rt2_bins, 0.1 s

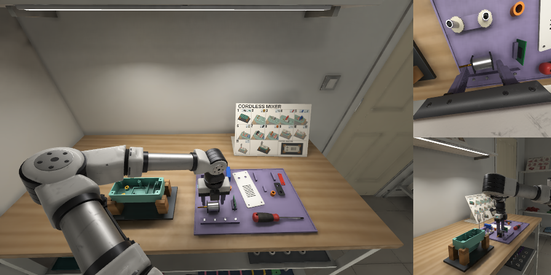R 583 -128 63, 0 0 -100, -16 -99 0, 62. Base. Camera 254 -21 637, 78 -19 -60, -24 -97 0

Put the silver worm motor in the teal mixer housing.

0 128 128 124 128 128 128 111 128 128 128
